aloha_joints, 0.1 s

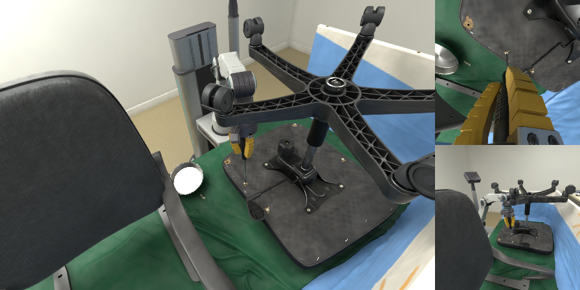R joints 25 24 57 92 -166, 472 -191 990, 12 -6 -99, 63 77 3, 16. Torso joints 262. Camera 837 -494 1549, -59 33 -74, 56 82 -9
[0.435, 0.416, 0.989, 1.602, -2.891, 0.16, 0.262]

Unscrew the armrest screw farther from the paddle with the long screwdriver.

[0.436, 0.426, 0.947, 1.639, -2.777, 0.04, 0.262]
